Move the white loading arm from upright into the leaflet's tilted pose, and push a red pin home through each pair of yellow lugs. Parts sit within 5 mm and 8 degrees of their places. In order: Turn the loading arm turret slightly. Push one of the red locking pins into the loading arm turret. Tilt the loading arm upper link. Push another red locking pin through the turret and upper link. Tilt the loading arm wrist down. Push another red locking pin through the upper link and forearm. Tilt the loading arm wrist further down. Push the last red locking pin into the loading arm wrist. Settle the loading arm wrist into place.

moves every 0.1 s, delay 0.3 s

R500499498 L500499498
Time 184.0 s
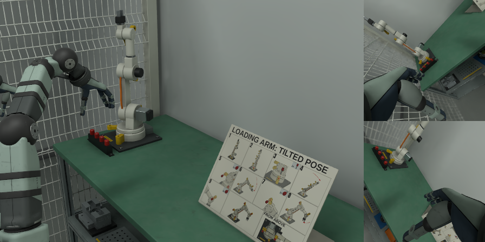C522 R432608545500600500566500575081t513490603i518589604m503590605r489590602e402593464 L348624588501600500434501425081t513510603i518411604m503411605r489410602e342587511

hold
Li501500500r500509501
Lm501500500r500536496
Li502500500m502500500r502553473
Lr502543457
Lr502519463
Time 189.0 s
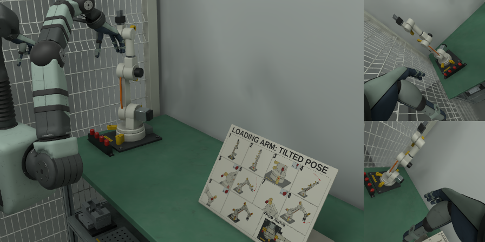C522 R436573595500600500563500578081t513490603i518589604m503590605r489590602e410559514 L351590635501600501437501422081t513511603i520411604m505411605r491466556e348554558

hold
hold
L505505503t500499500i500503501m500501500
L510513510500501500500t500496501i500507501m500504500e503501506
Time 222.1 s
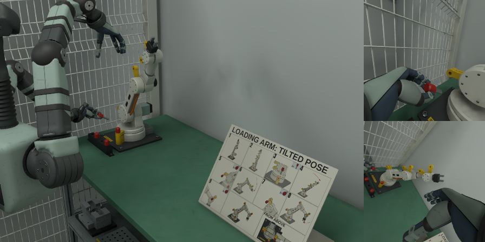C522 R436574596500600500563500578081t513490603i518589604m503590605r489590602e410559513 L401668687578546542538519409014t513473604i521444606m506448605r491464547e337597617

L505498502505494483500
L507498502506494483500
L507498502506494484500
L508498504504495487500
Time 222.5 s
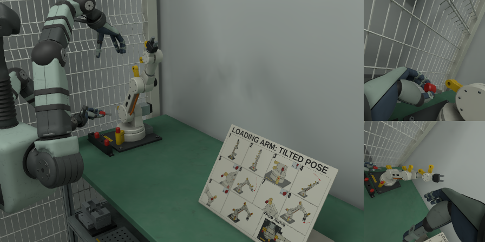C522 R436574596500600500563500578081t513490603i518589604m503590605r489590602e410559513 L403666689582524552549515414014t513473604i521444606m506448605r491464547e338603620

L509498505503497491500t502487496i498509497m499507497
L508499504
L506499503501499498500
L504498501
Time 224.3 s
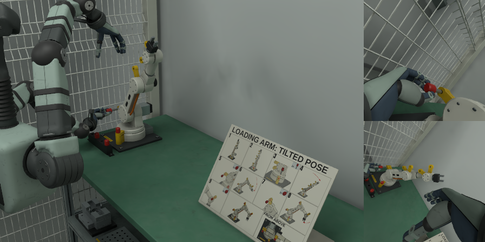C522 R436574596500600500563500578081t513490603i518589604m503590605r489590602e410559513 L410666695581499559559509420013t514473604i520444605m505449605r491464547e346618622

L508498505
L510499506
L510499506
L509498505
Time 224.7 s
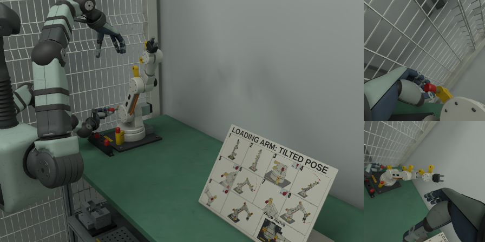C522 R436574596500600500563500578081t513490603i518589604m503590605r489590602e410559513 L413666697581499559559509420013t513473604i520444605m505449605r491464547e348619622

L507499503
L505498502
hold
L501499499
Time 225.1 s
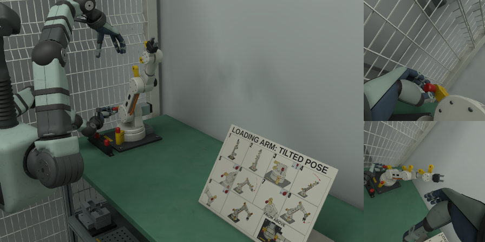C522 R436574596500600500563500578081t513490603i518589604m503590605r489590602e410559513 L417666700581499559559509420013t513473604i520445605m504449605r491464547e350622621

hold
hold
hold
hold
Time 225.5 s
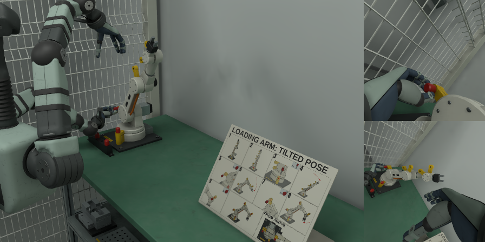C522 R436574596500600500563500578081t513490603i518589604m503590605r489590602e410559513 L418666701581499559559509420013t513473604i520445605m504449605r491464547e351623621

Lt501490497i499507498m500503499
Lt500497499i500502499m500501499
Lt500501500i500499500m500499500
hold
Lt500501500i500499500m500499500
Lt500501500m500499500
Lt500503500i500497500m500497500
Lt500507500i500494500m500492500r500501502
Lt500507500m500492500r500501504
Li500497500m501494500r500500505
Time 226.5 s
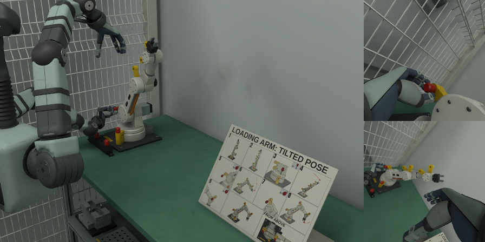C522 R436574596500600500563500578081t513490603i518589604m503590605r489590602e410559513 L418666701581499559559509420017t513475604i520442605m504447605r491464547e352624621

Li499500500r500501505
Li500502500r500501504
L499499498r500501503
L496499495i500501500r500501502
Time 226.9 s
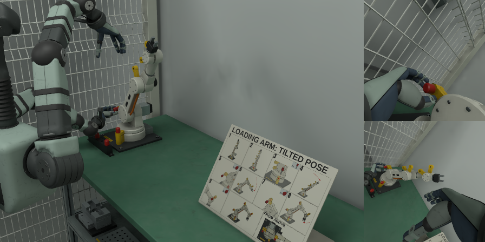C522 R436574596500600500563500578081t513490603i518589604m503590605r489590602e410559513 L418666701581499559559509420032t513482604i520437605m505439605r491465551e352624621

L492498492
L487498488
L485497486501500500500
L491498490e490499502
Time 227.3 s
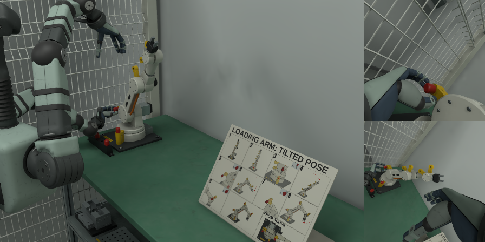C522 R436574596500600500563500578081t513490603i518589604m503590605r489590602e410559513 L417666700581499559559509420031t513483604i520439605m505438605r491466555e350622621

Le487513503
Le487518503
L500499499501501500500e488518501
Le489519502
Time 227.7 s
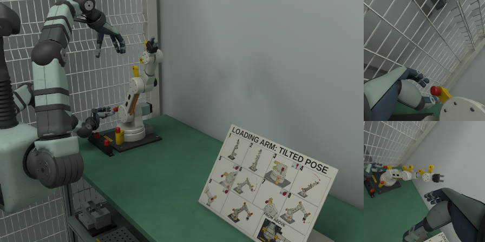C522 R436574596500600500563500578081t513490603i518589604m503590605r489590602e410559513 L413666696581498559559509420031t513483604i520439605m505438605r491467555e345621622

L500498498e489520501
L501497498e489521499
L501494494503500502500t500497500i500503500m500503500e494512499
L499486488507500504500t500495500i500505500m500505500e500495500
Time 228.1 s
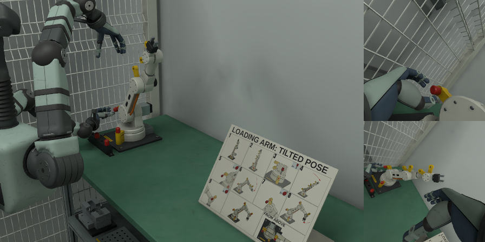C522 R436574596500600500563500578081t513490603i518589604m503590605r489590602e410559513 L412666696581499559559509420031t513483604i520439605m505438605r491467555e341627623

L503478482510500507500i500505500
L509471480513500510500t500496500i500505500m500505500
L513468479515500511500t500496500i500505500m500505500
L514467480516500511500t500496500i500505500m500505500
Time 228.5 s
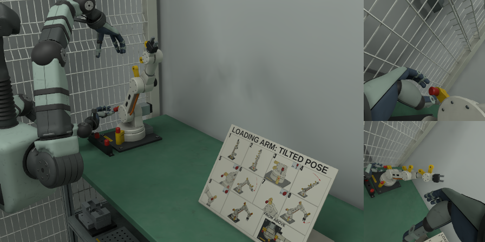C522 R436574596500600500563500578081t513490603i518589604m503590605r489590602e410559513 L412662694581499559559517421025t513479604i520442605m505442605r491467555e338628623

L514467480516500511500t500496500i500505500m500505500
L513467480516500511500t500496500i500505500m500505500
L513467480516500511500t500496500i500505500m500505500
L513467479516500511500t500496500i500505500m500505500
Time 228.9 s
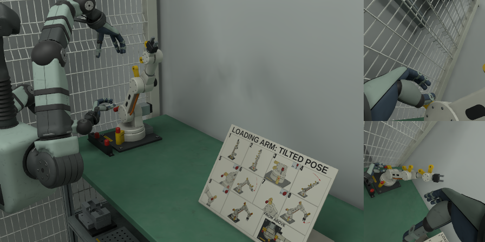C522 R436574596500600500563500578081t513490603i518589604m503590605r489590602e410559513 L417651686581499559555539426015t513475604i520447605m505447605r491467555e344620622

L514467479516500512500t500496500i500506500m500505500
L513467480516499512500t500496500i500505500m500505500
L513467480516499511500t500496500
L513467479515500511500t500495500
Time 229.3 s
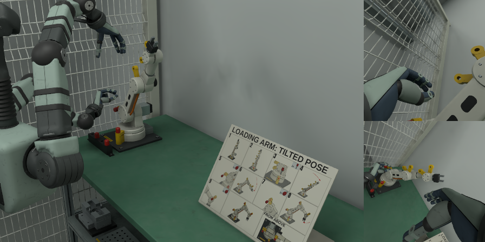C522 R436574596500600500563500578081t513490603i518589604m503590605r489590602e410559513 L423637679581499559546563438005t513471604i520453606m505453605r491467555e355607618

L513467479515500511500t500499499i499502499
L513467480516500511500t500494498i499504499m500504499r500500499
L513468480516500511500r500500497
L513468479515500512500t500496499i499502499m499502499
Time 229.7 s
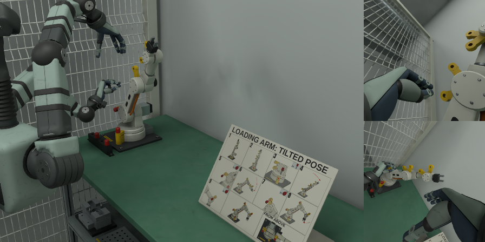C522 R436574596500600500563500578081t513490603i518589604m503590605r489590602e410559513 L429623670581500559533583455000t513466605i520458606m505458605r491467555e366595609

L513468479515499512500i499502499
L513467479515499511500r500499498
L513468480516500511500
L513468480516500512500e500484482
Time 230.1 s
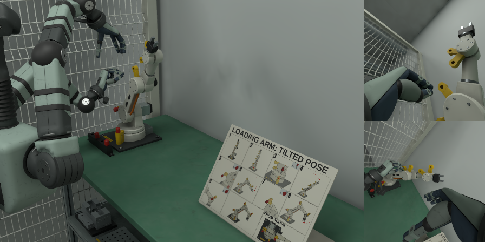C522 R436574596500600500563500578081t513490603i518589604m503590605r489590602e410559514 L434610662581500559518595475000t513466604i520459605m506459605r491467553e372585598

L513468480515500512500e495484485
L513467480515500511500
L515471484513500510500
L518477491511500508500
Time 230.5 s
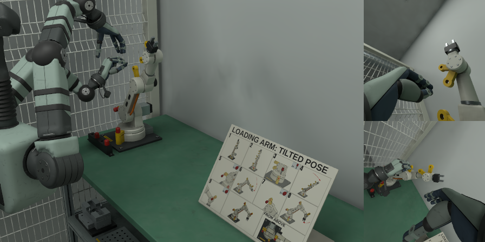C522 R436574596500600500563500578081t513490603i518589604m503590605r489590602e410559514 L440596654580500560501600499000t513466604i520459605m505459605r491466551e374577588

L521485500507500505500
L524494509
L522499513501500501500
L517500511
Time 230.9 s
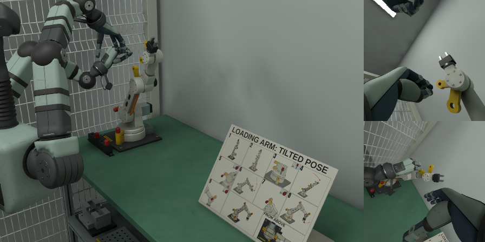C522 R436574596500600500563500578081t513490603i518589604m503590605r489590602e410559514 L447584648580500560487598518000t513466604i520459605m505459605r491466551e371571583

L511500506500500500500
hold
hold
hold
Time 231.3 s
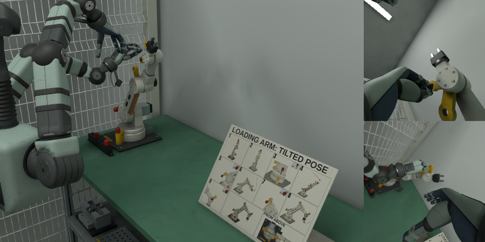C522 R437574596500600500563500578081t513490603i518589604m503590605r489590602e410559514 L456583653580500560484597521000t513466604i520459605m505459605r491466551e371575588

L500499498
L502501496
L505504492501500501500
L508508487504500503500
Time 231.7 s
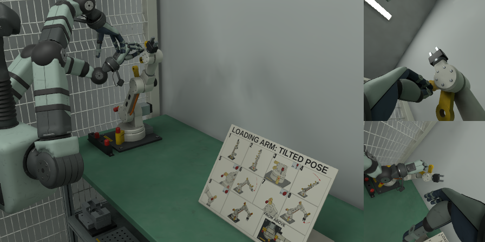C522 R436574596500600500563500578081t513490603i518589604m503590605r489590602e410559513 L457583654580500560485597521000t513466604i520459605m505459605r491466551e371575589

L510510484507500505500
L511510483511500508500
L513511482513501510500
L513512482515501512500e516508491
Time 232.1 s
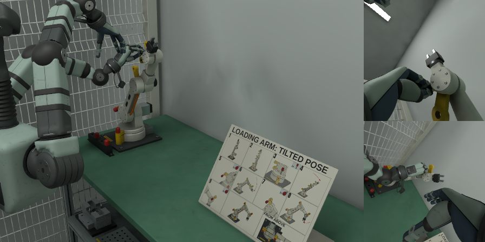C522 R436574596500600500563500578081t513490603i518589604m503590605r489590602e410559514 L459585651580500560483596523000t513466604i520459605m505459605r491466551e373576587

L512513483515500512500e511508497
L511514484515500512500e507507501
L510514486516500512500e504507503
L510515486516501513500e503506504
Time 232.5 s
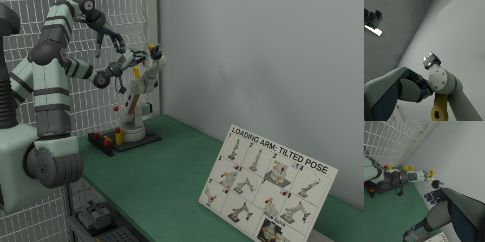C522 R436574596500600500563500578081t513490603i518589604m503590605r489590602e410559513 L464589645580499560469585542000t513465604i520458605m505459605r491466551e381578582

L509517487515501513500e501505505
L509517487515500512500e500504505
L508518488516500512500e499503505
L507518489516501513500e498502505
